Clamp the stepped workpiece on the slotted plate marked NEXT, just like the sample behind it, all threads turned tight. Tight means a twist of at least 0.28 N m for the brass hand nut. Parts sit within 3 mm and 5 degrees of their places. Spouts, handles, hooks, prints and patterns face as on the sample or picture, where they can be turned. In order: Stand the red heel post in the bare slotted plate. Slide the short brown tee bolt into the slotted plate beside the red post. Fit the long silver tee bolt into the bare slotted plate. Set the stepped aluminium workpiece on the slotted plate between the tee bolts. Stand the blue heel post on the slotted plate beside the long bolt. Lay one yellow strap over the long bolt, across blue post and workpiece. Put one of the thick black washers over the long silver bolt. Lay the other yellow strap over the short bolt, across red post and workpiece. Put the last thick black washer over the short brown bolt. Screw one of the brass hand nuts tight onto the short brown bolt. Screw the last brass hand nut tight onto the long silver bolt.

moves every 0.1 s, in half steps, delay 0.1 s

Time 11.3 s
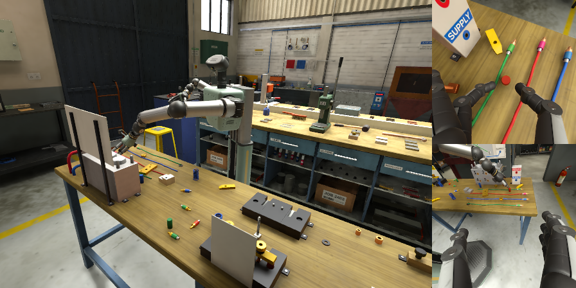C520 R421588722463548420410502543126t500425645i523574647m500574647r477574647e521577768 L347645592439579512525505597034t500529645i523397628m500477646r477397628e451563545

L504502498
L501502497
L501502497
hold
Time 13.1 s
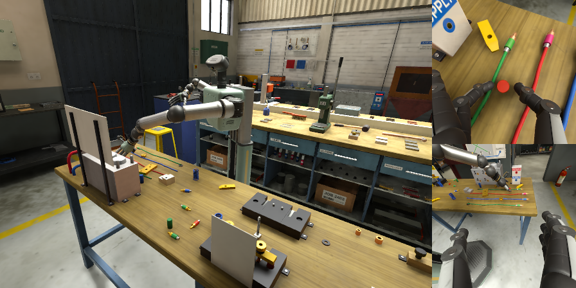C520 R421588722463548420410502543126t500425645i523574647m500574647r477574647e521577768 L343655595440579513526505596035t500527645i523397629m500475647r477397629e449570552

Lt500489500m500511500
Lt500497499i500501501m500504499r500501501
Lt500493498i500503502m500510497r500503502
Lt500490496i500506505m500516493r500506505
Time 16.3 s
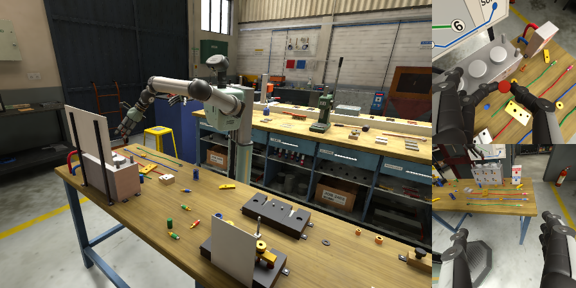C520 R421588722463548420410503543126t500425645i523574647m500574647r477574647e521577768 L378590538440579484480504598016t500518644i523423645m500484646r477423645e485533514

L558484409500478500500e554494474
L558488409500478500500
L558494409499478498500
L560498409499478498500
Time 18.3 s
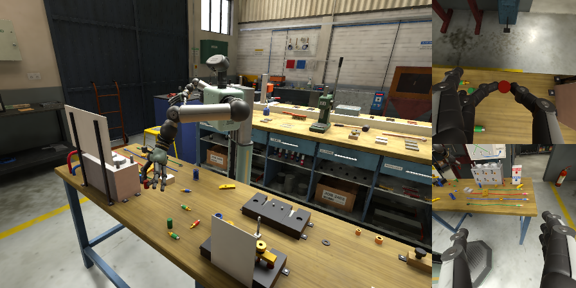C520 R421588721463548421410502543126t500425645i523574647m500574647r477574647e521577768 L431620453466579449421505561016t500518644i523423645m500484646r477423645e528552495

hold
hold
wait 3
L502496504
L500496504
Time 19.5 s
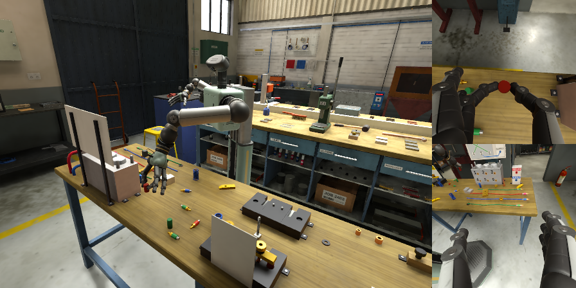C520 R421588721463548421410502543126t500425645i523574647m500574647r477574647e521577768 L430623453466579449421505561016t500518644i523423645m500484646r477423645e528553495

B500500521
B500500533
B500500544
B500501553
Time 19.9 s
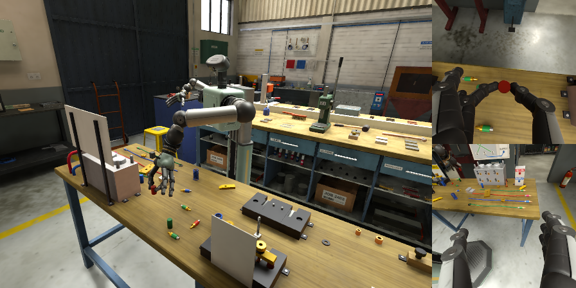C520 R416588715468548418407502538126t500425645i523574647m500574647r477574647e513577768 L442623448469578446417505556016t500518644i523423645m500484646r477423645e537553495

B501501560
B501500567
B500500572
B500501575
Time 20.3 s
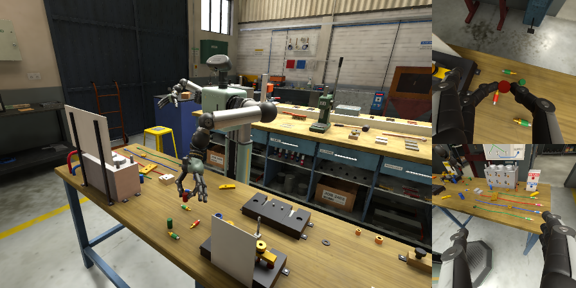C520 R405588694483548414402502520126t500425645i523574647m500574647r477574647e491577763 L478623436479579442408505540016t500518644i523423645m500484646r477423645e563553499

B501501576
B501500577
B500500574
B500501571
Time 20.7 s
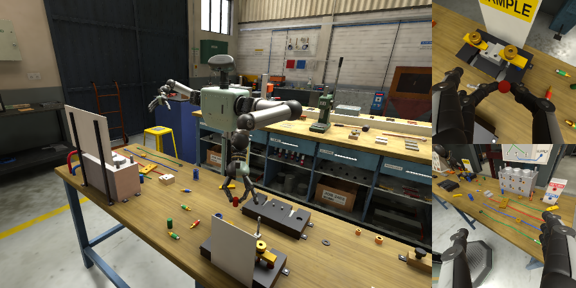C520 R396588664504548412400502497126t500425645i523574647m500574647r477574647e463577752 L528623431493579438402505517016t500518644i523423645m500484646r477423645e595553512

B501501566
B501500559
B500500552
B500501542
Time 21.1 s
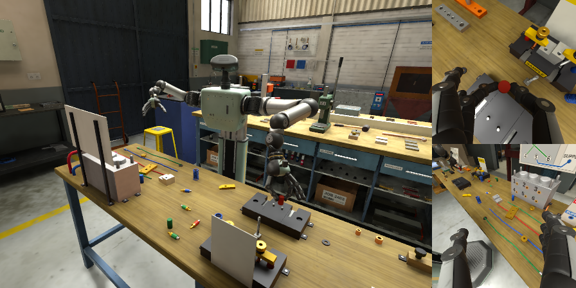C520 R394588640520548415402502479126t500425645i523574647m500574647r477574647e442577737 L566623435504579438400505499016t500518644i523423645m500484646r477423645e620553529

B500501532
B500500520
B500500509
hold
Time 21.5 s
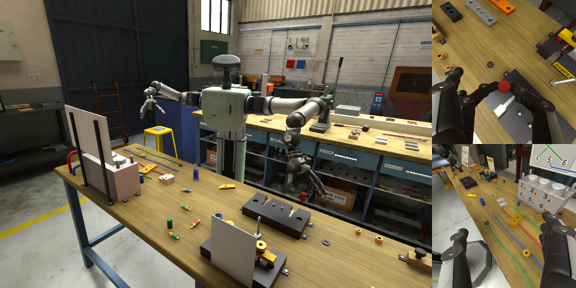C520 R395588624530548418406502467126t500425645i523574647m500574647r477574647e433577728 L592623441512579439401505487016t500518644i523423645m500484646r477423645e631553540

hold
hold
hold
L501516502
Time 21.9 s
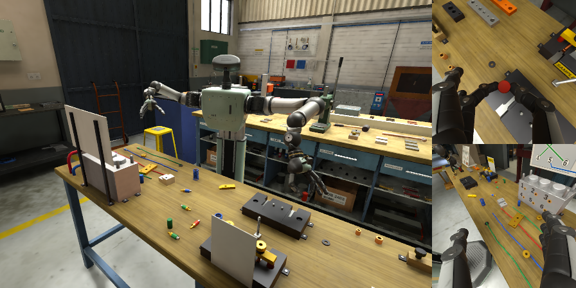C520 R395588623531548418406502466126t500425645i523574647m500574647r477574647e432577727 L592623441512579439401505486016t500518644i523423645m500484646r477423645e632553540

L498536501
L497554499
L498562496
L500554500500502500500
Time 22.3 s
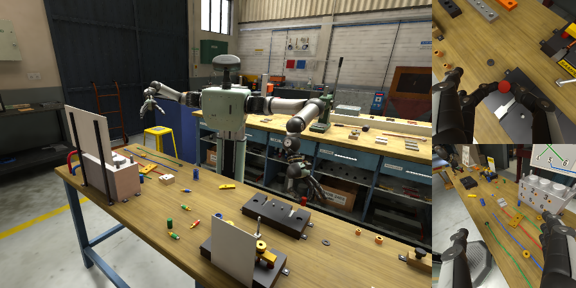C520 R395588624530548418406502466126t500425645i523574647m500574647r477574647e432577727 L592630441512579439401505486016t500518644i523423645m500484646r477423645e631555539

L501538502
L501524502
L499516503
L499508503
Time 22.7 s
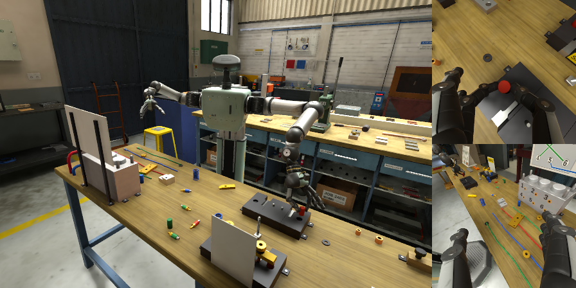C520 R395588623531548418406502466126t500425645i523574647m500574647r477574647e432577727 L592640440512579439401505487016t500518644i523423645m500484646r477423645e630559537

L501504502
hold
hold
hold
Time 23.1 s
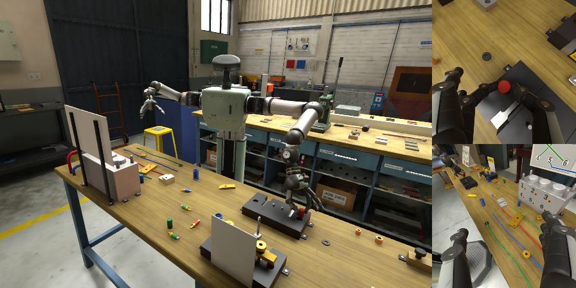C520 R395588623531548418406502466126t500425645i523574647m500574647r477574647e432577727 L592642440512579439401505487016t500518644i523423645m500484646r477423645e630559537

L496504502498500501500
L492512501
L494516500
L497514499
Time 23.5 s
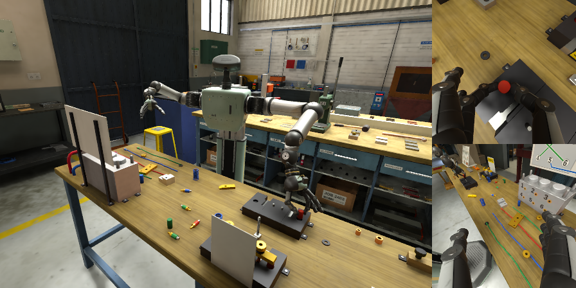C520 R395588624530548418406502466126t500425645i523574647m500574647r477574647e432577727 L590644440512578439401505487016t500518644i523423645m500484646r477423645e629560537

L501514502
L502514504
L501508502
hold
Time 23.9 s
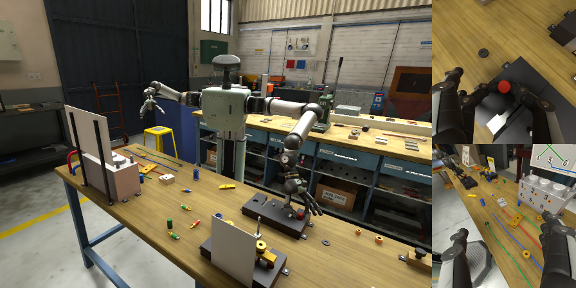C520 R395588623531548418406502466126t500425645i523574647m500574647r477574647e432577727 L590648440512578439401505487016t500518644i523423645m500484646r477423645e628561536

hold
Lt500490496m500513495
Lt500497499m500505499
Lt500501500m500499500
hold
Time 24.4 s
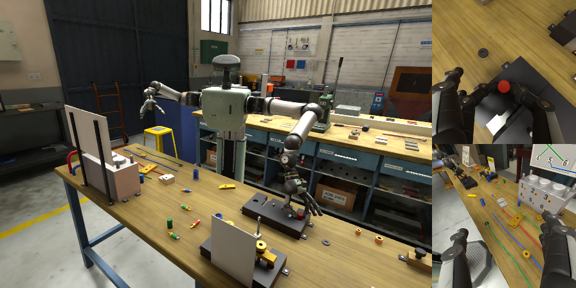C520 R395588624531548418406502466126t500425645i523574647m500574647r477574647e432577727 L590648440511578439401504487017t500518644i523423645m500484646r477423645e628561536

Lt500501500
Lt500501500m500500499
Lt500503500m500498500
Lt500508500i500492496m500492500r500492496
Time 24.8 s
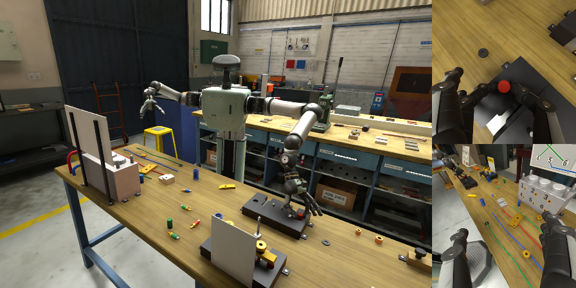C520 R395588624531548418406502466126t500425645i523574647m500574647r477574647e432577727 L590648440512578439401504487020t500520645i523423645m500482646r477423645e628561536

Li500486492r500486492
Lt500505500i500481488r500481488
Li500485490r500485490
Li500489492r500489492
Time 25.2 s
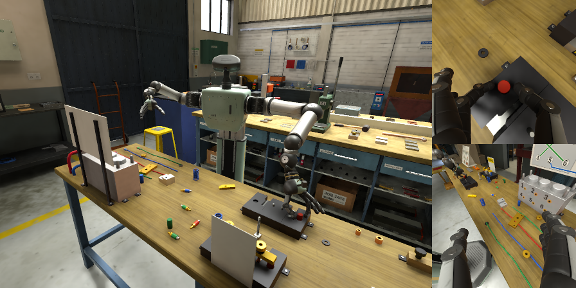C520 R395588624531548418406502466126t500425645i523574647m500574647r477574647e432577727 L590648440512578439401504487034t500527645i523407637m500475646r477407637e628561536

L501496502i500493495r500493495
L502484504
L500468511i500498498r500498498
L499454530501504502500i500499499r500499499
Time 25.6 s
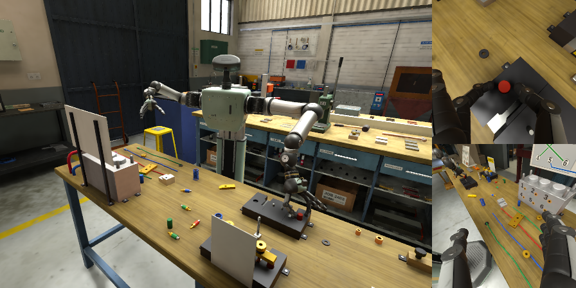C520 R395588623531548418406502466126t500425645i523574647m500574647r477574647e432577727 L591645441512578439401505487035t500527645i523398630m500474646r477398630e629561536

L499446550503506503500
L500438565503508503500
L499436572503508503500
L500438574503508503500
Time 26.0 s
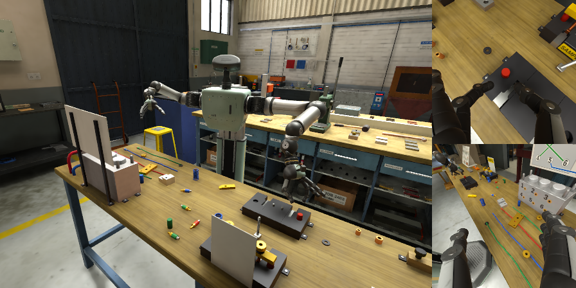C520 R395588624531548418406502466126t500425645i523574647m500574647r477574647e432577727 L590633452507579440400503492035t500527645i523398629m500474646r477398629e637559544

L499438572506508504500
L497440568506508504500
L498446564503508503500
L500460548503506501500
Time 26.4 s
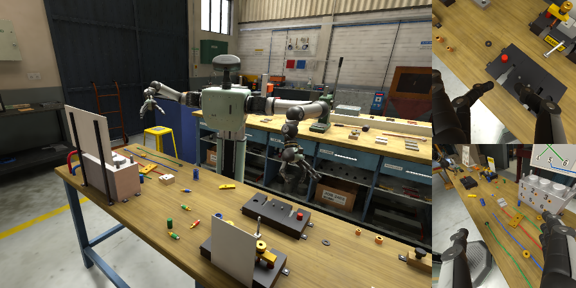C520 R395588624531548418406502466126t500425645i523574647m500574647r477574647e432577727 L590620467501581441400500498035t500527645i523398629m500474646r477398629e645560554

L500472532503504501500
L500486515
L500496506
hold
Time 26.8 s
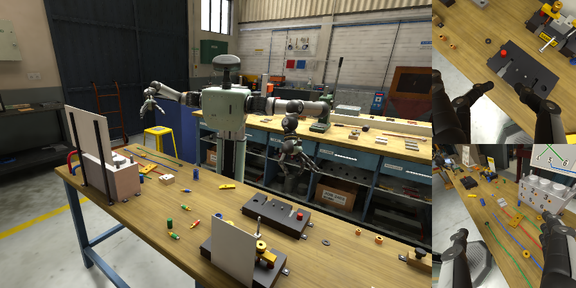C520 R395588624531548418406502466126t500425645i523574647m500574647r477574647e432577727 L590615473499582442400500501035t500527645i523398629m500474646r477398629e648561559

L500498500
hold
Ri500505498r500505498
Ri500514493r500514493
Ri500523487r500523487
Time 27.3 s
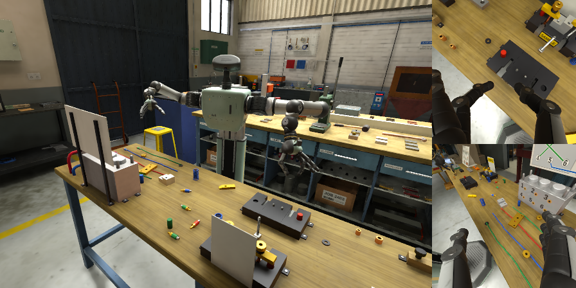C520 R395588624531548418406502466126t500425645i523575646m500574647r477575646e432577727 L590615473499582442400500501035t500527645i523398629m500474646r477398629e647561558

hold
Ri500513491r500513491
Ri500509493r500509493
hold
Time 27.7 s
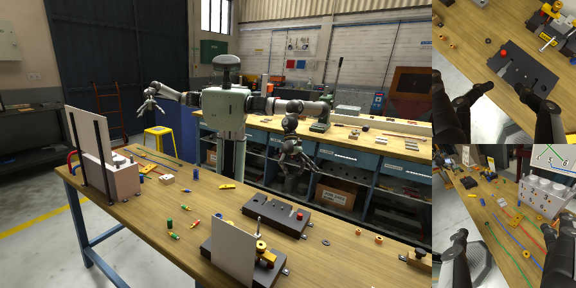C520 R395588624531548418406502466126t500425645i523597634m500574647r477597634e432577727 L590615473499582442400500501035t500527645i523398629m500474646r477398629e647561558

hold
hold
hold
R500500500499498503500
R498502496499496507500
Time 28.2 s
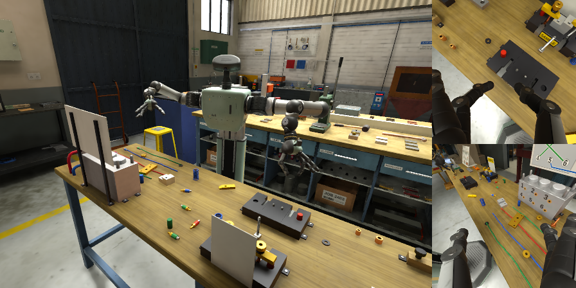C520 R395588624531548418406502466126t500424645i523603629m500574647r477603629e432577727 L590615473499582442400500501035t500527645i523398629m500474646r477398629e647561558

R498504494497494510500
R497504493496492512500e485504495
R494504491496490517500e484508492
R493506488495488519500e484504492
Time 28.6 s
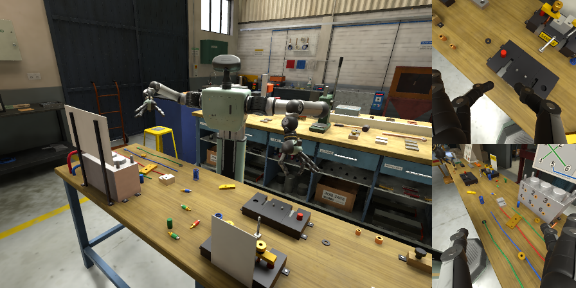C520 R394589622531549418408493461126t500424645i523603629m500574647r477603629e431577727 L590615473499582442400500501035t500527645i523398629m500474646r477398629e647561558

R494508485494486522500e484502492
R493508483493484526500e478504489
R492508481492482529500e476502488
R492510480493480531500e472504485
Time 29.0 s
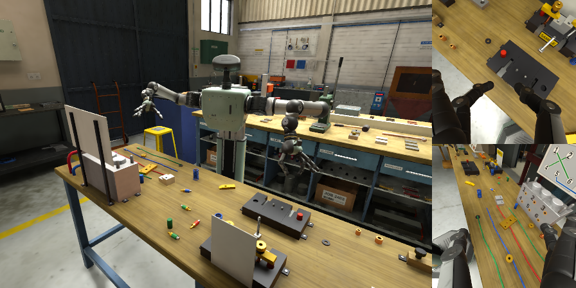C520 R393591618531551420416475452126t500424645i523603629m500574647r477603629e426578725 L590615473499582442400500501035t500527645i523398629m500474646r477398629e647561558

R491512478492478533500e472506483
R492512475492476538500e469504482
R491512473491474541500e471502482
R492512471489472541500e468502481
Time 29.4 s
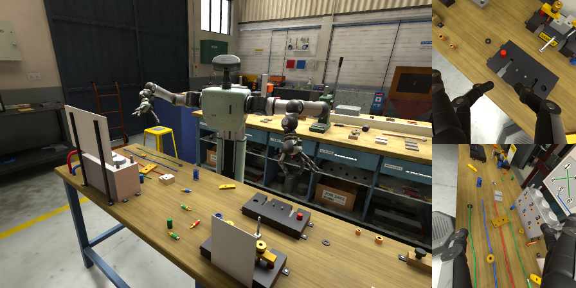C520 R391594612531554422436451441126t500424645i523603629m500574647r477603629e420579721 L590615473499582442400500501035t500527645i523398629m500474646r477398629e647561558

R492512469490468543500e467500477
R492514469489466548500e462500475
R491514467490466549500e465502473
R493512466489464552500e463498472
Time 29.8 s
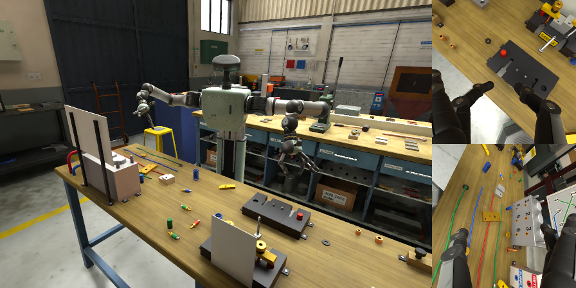C520 R389597605531558425473430434126t500424645i523603629m500574647r477603629e412579716 L590615473499582442400500501035t500527645i523398629m500474646r477398629e647561558

R493512466489460552500e465494471
R492512464489458552500e463496468
R491512463490456554500e462494464
R493512462489454558500e463494463
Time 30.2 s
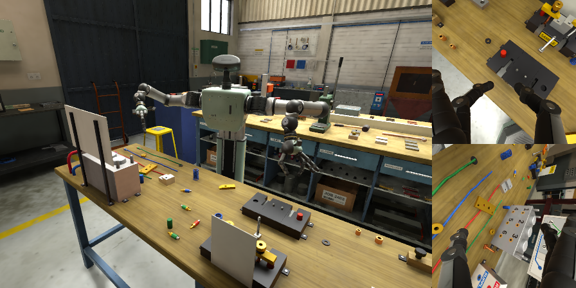C520 R387601597529564429523423440126t500424645i523603629m500574647r477603629e404578709 L590615473499582442400500501035t500527645i523398629m500474646r477398629e647561558

R493512462489452558500e465494462
R493510462489450558500e464492460
R493508462491450558500e466488460
R493508462492448559500e468486459
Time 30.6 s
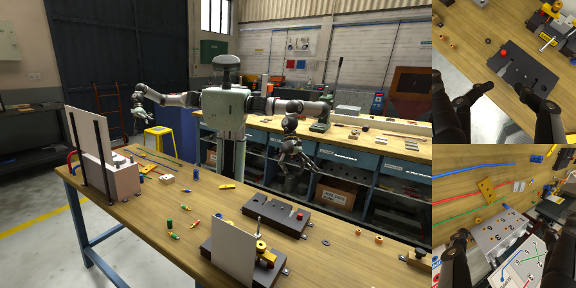C520 R385604588525571434573441465126t500424645i523603629m500574647r477603629e396577701 L590615473499582442400500501035t500527645i523398629m500474646r477398629e647561558

R493506462492446559500e470486458
R494506464494444559500e472486457
R492504464494444561500e472480457
R492502464496444560500e474476457
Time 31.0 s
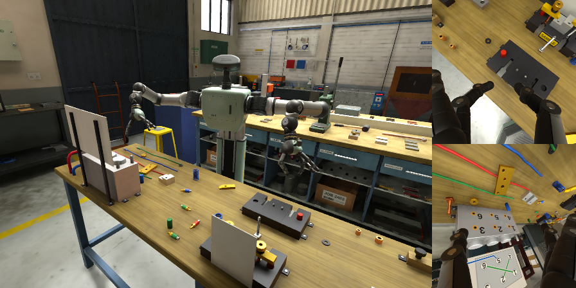C520 R383606580519577439598480504126t500424645i523603629m500574647r477603629e389573692 L590615473499582442400500501035t500527645i523398629m500474646r477398629e647561559

R493500466497442557500e475478454
R493500466499442556500e477478453
R493498466500442558500e479476454
R492496469502442558500
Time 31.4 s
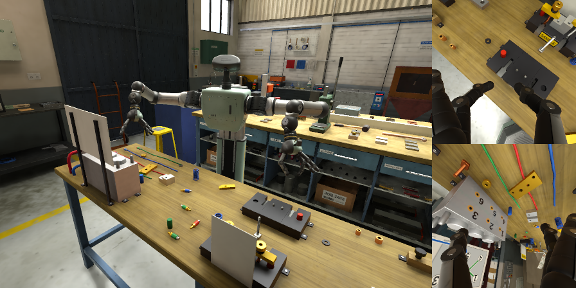C520 R380606572509582444586522546126t500424645i523603629m500574647r477603629e384569682 L590615473499582442400500501035t500527645i523398629m500474646r477398629e647561559

R492494471503442555500
R492492471506444552500
R491492471506446552500
R491492473507448549500
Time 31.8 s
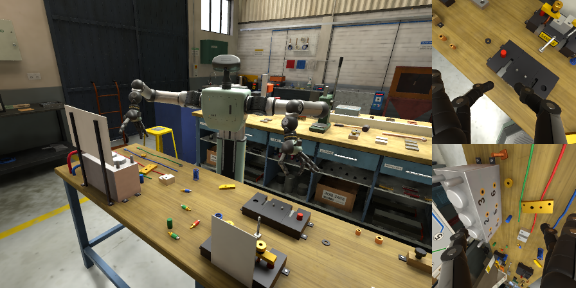C520 R378605565498586448543547577126t500424645i523603629m500574647r477603629e380563673 L590615473499582442400500501035t500527645i523398629m500474646r477398629e648561559

R492488475508450546500
R493486477510450546500e496470463
R492486480512452545500
R492484480511456543500
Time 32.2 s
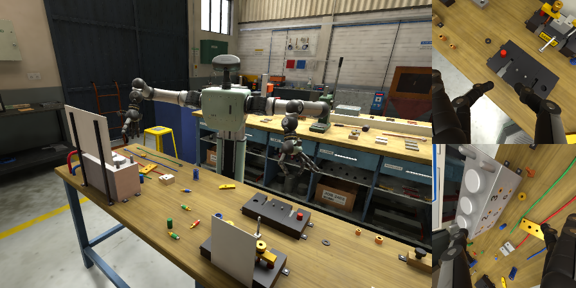C520 R376603559487586452492548587126t500424645i523603629m500574647r477603629e378558665 L590615473499582442400500501035t500527645i523398629m500474646r477398629e648561559

R492488481511458539500
R492486481511460537500
R493486483512464534500e500476474
R494486485511466532500e502474478
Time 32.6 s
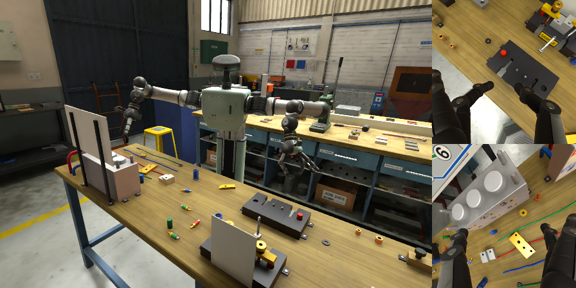C520 R373601554477585453453532582126t500424645i523603629m500574647r477603629e378553658 L590615473499582442400500501035t500527645i523398629m500474646r477398629e648561559

R495484487510470530500
R495486489511474526500
R496488491510476524500
R497490493508478520500
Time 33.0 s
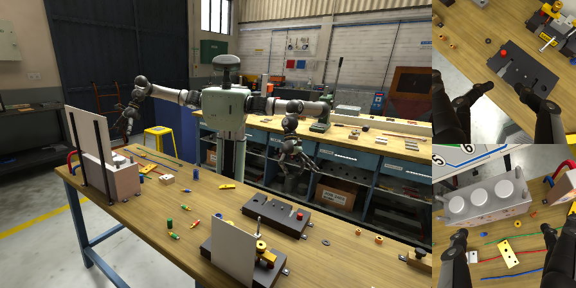C520 R372598551469583454430512570126t500424645i523603629m500574647r477603629e378549654 L590615473499582442400500501035t500527645i523398629m500474646r477398629e648561559

R497490493508482519500
R498490494506486515500
R498492496505490511500
R497494499503492507500
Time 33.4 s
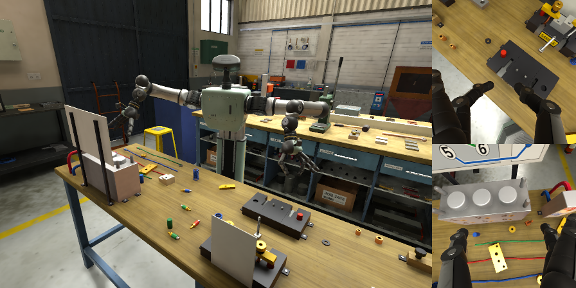C520 R371596549464581454421499561126t500424645i523603629m500574647r477603629e378547651 L590615473499582442400500501035t500527645i523398629m500474646r477398629e648561559

R500496500502496504500
R501498502501498502500
R501498502
hold
